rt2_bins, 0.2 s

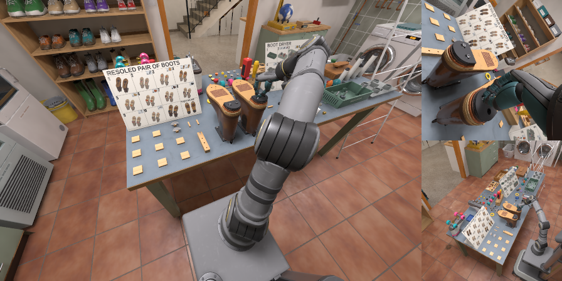R 416 -250 231, 11 -8 -99, 90 43 7, 0, tips 13 34 104, 19 43 105, 6 45 105. Base. Head -22 50. Camera 11 129 552, 60 -24 -77, -37 -93 0

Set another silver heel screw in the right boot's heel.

0 128 128 128 128 128 128 231 127 121 129 129 135 129 128 134 128 128 128 128 128 128
